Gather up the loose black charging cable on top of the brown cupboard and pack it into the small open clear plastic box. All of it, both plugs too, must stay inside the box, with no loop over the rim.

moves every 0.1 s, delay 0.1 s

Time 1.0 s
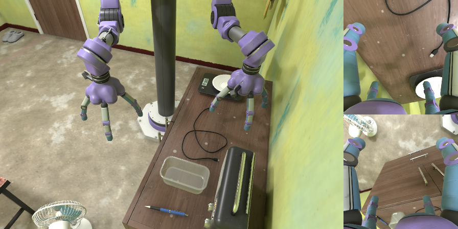C547 R443656397500600500600500509196t500390679i609500679m500609679r391500679 L571656408500600500400500491195t500610679i610500679m500390679r390500679

hold
Li503500499r497500499
Li513500495r487500495
Li523500489r477500489
Li529500483r471500483
Li523500484r477500484
Li513500490r487500490
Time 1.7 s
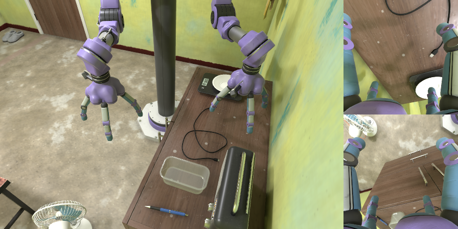C547 R443656397500600500600500509196t500390679i609500679m500609679r391500679 L571656408500600500400500491195t500610679i636500666m500390679r364500666

Li507500494r493500494
Li503500497r497500497
Lt500499500m500501500
L498498499500503500500t500488500m500512500
L495496496499506500500m500512500
L492495495499511500500t500490500m500511500
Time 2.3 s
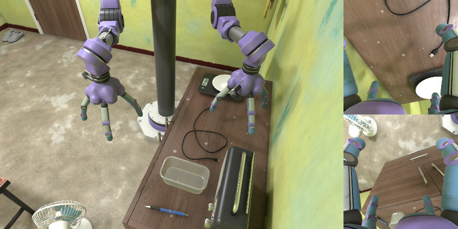C547 R443656397500600500600500509196t500390679i609500679m500609679r391500679 L571656408500600500400500493193t500606679i645500658m500394679r355500658

L491497496500517500500t500494500m500511500
L490498495500522500500t500495500m500511500
L489498494500526500500t500495500m500511500
L489498494500529500500t500494500m500511500
L489499494500529500500t500493500m500511500
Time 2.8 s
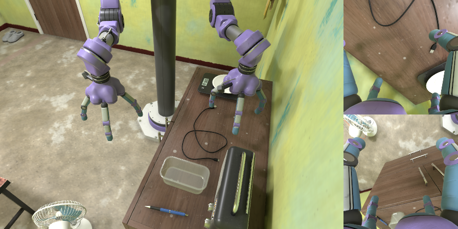C547 R443656397500600500600500509196t500390679i609500679m500609679r391500679 L566655406500600500404500527160t500592679i646500657m500413679r354500657

L490499494500529500500t500492500m500511500
L490499493500529499500t500492500m500511500
L490500493499529499500t500492500m500512500
L489500493499530499500t500492500m500512500
L490499492499530499500t500492500m500512500
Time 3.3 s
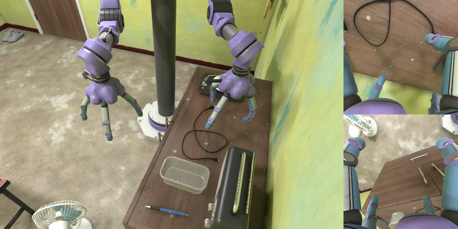C547 R443656397500600500600500509196t500390679i609500679m500609679r391500679 L560654402501600500432501574132t500581679i646500657m500429679r354500657

L489499492499529499500t500492500m500512500
L488500492499529499500t500491500m500512500
L487500491498529499500t500489500m500513500
L486501488497528499500t500488499m500513497
L486503485495527499500t500488499m500513492
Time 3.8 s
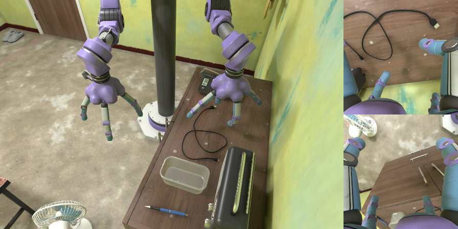C547 R443656397500600500600500509196t500390679i609500679m500609679r391500679 L554654398501600497482503598100t500567679i646500657m500447679r354500657

L487511485493523500500t500488500m500512489
L490523489493517501500t500488500m500513487
L494532495495511501500t500489498m500511491
L497532499496506501500t500488491m500510495
L499528502497503502500t500489489m500507498
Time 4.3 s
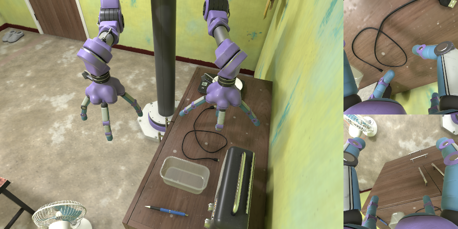C547 R443656397500600500600500509196t500390679i609500679m500609679r391500679 L548663391499599488520512597061t500548678i646500657m500467665r354500657

L501522502t500488487m500506499
L501513501498501501500t500488492m500505500
Lm500505500
Lt500494499
Lt500496500
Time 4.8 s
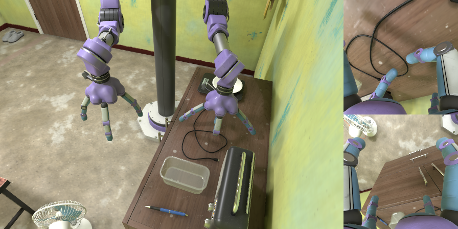C547 R443656397500600500600500509196t500390679i609500679m500609679r391500679 L548672392496599485523516596032t500529663i646500657m500477663r354500657

Lt500496500
hold
L500502500t500497498i499500502m500504498r501500502
L500504499t500497500i501500500m500501500r499500500
L500505499t500498498i499500501m500503498r501500501
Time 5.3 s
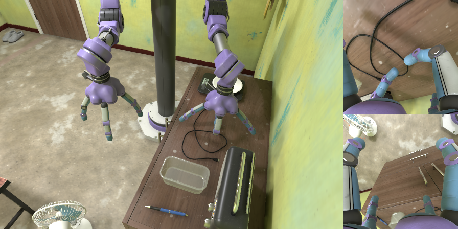C547 R443656397500600500600500509196t500390679i609500679m500609679r391500679 L548672392496599485523516596025t500524663i646500657m500479662r354500657

L500504499t500499501i500500499m500498501r500500499
L500505500t500499501i500500499r500500499
L500505499500499499500t500499501i501500499r499500499
L500505500m500499501
L499505500
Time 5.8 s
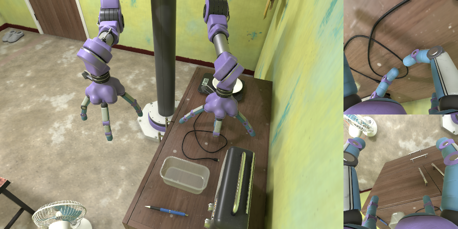C547 R443656397500600500600500509196t500390679i609500679m500609679r391500679 L548675392497599485523516596022t500521663i646500657m500479662r354500657

L500505500
L500505499
L500505500
L500504500
L500505500
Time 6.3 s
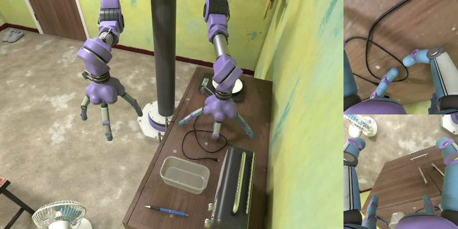C547 R443656397500600500600500509196t500390679i609500679m500609679r391500679 L548678391497599485522515596022t500521663i646500657m500479663r354500657

L500505500
L500500500
Lt500501501
hold
hold
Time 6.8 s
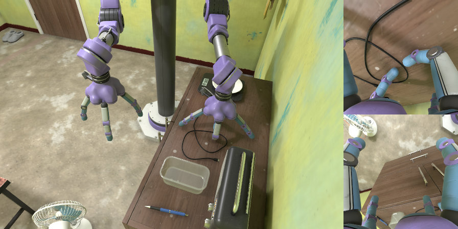C547 R443656397500600500600500509196t500390679i609500679m500609679r391500679 L548679392497599485522516596022t500520663i646500657m500479663r354500657

hold
Lt500501501
Lt500500501m500501500
Lt500496501m500505500
Lt500495500
Lt500495500m500505500
Lt500495500m500506500
Lt500495500m500505500
Lt500495500m500506500
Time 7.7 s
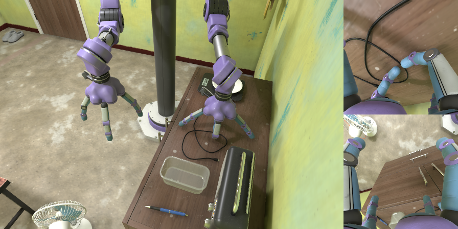C547 R443656397500600500600500509196t500390679i609500679m500609679r391500679 L548679392497599485523515596008t500513663i646500657m500486663r354500657

Lt500495500m500506499
Lt500495500m500506499
L500501500t500499499i499500501m500503498r501500501
Lt500497497i493500506m500506496r507500506
L500502500t500496497
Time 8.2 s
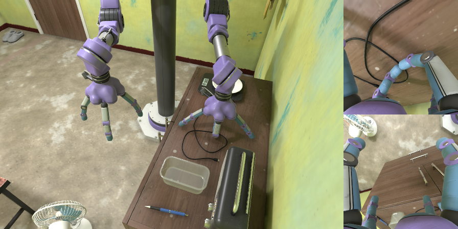C547 R443656397500600500600500509196t500390679i609500679m500609679r391500679 L548679392497599485523516596000t500508663i646500658m500492663r354500658

Lt500496498i492500506r508500506
Li492500506r508500506
Li492500506r508500506
L500502500i492500505r508500505
Li492500505m500506496r508500505
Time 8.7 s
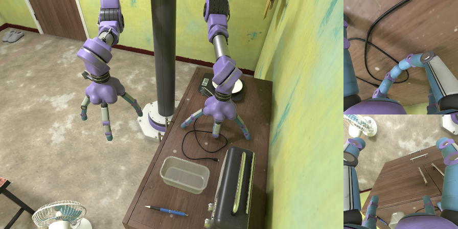C547 R443656397500600500600500509196t500390679i609500679m500609679r391500679 L548679391497599485523516596000t500508663i636500666m500492663r365500666

Li492500505r508500505
Li492500505r508500505
L500500500i492500505r508500505
L500499500t500495496i492500505m500508494r508500505
L500498501i492500505r508500505
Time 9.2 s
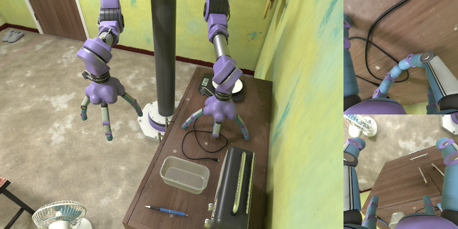C547 R443656397500600500600500509196t500390679i609500679m500609679r391500679 L548678391497599485522516596000t500508663i631500669m500492663r371500670

L500496503501500500500i492500505r509500505
L500493505502500500500i491500505r509500504
L500493508503499500500i491500504m500509493r507500503
L500496512504498499500i493500503r505500502
L500499516505498499500
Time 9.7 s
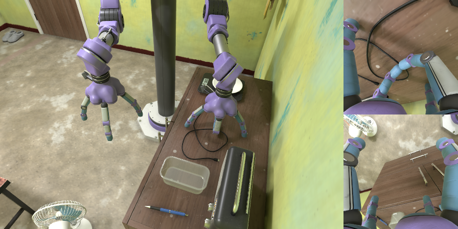C547 R443656397500600500600500509196t500390679i609500679m500609679r391500679 L548675394497599488522513597000t500508663i619500675m500492663r382500676

L500499519506498499500
L501500521506497499500
L501502520506497499500i499500501
L501506517506498499500
L500509512505499500500
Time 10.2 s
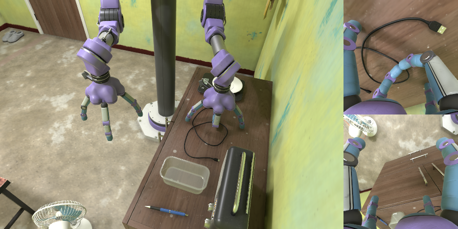C547 R443656397500600500600500509196t500390679i609500679m500609679r391500679 L549676404500600497517503598000t500508663i616500677m500492663r384500677

L500508507503499500500
hold
hold
hold
L501507503t500497496i502502499m500506494r499502500
Lt500504498i513502493m500498497r490502495
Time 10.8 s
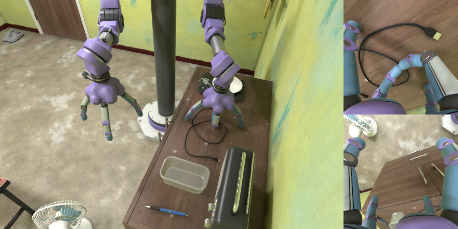C547 R443656397500600500600500509196t500390679i609500679m500609679r391500679 L548677407500600500516500599000t500508663i617498677m500492663r383498676

L500508502t500511499i517502490m500490499r483502491
L500508501t500512501i516501491m500487501r477501485
Li512500492r481501487
L501503500i510500492r486500488
Li510500491r494500495
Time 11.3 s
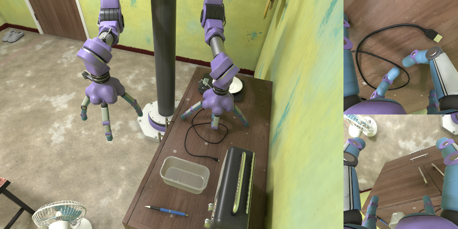C547 R443656397500600500600500509196t500390679i609500679m500609679r391500679 L549679407500600501516499599019t500520663i638500665m500481662r359500662

Lr499500499
L500496500500502500500r498500498
L501491499500504500500r499500499
L503490498500509500500i503500497
L505491497500514500500r498500498
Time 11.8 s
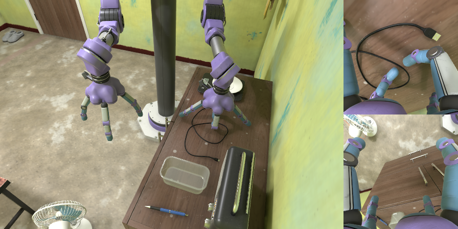C547 R443656397500600500600500509196t500390679i609500679m500609679r391500679 L549678407500600501519499598022t500520663i645500659m500479663r355500659

L506493497500517500500
L507496496500518500500
L508499496500518500500
L508500496500518500500
L508500496500518500500
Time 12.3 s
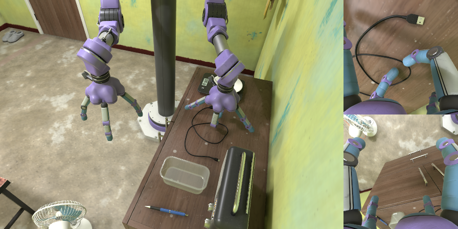C547 R443656397500600500600500509196t500390679i609500679m500609679r391500679 L552675405500600501548499588022t500520663i644500660m500479663r356500659

L508501497500518500500
L508502496500518500500
L507502496500518500500
L506502497500517500500
L505502497500516500500
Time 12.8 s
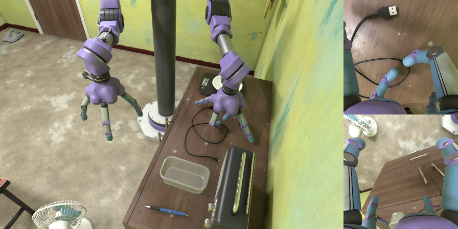C547 R443656397500600500600500509196t500390679i609500679m500609679r391500679 L556675403500600501575499566022t500520663i644500660m500479663r356500659

L504502498500514500500
L503502498500511500500
L502502499499506500500
L501500499499502500500
hold
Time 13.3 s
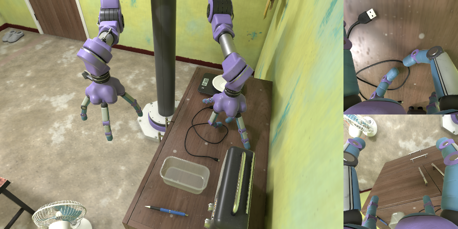C547 R443656397500600500600500509196t500390679i609500679m500609679r391500679 L558676402500600501588499547022t500520663i644500660m500479663r356500659

hold
hold
L501501500
L503503499500499500500
L503503498
L503503498500499500500
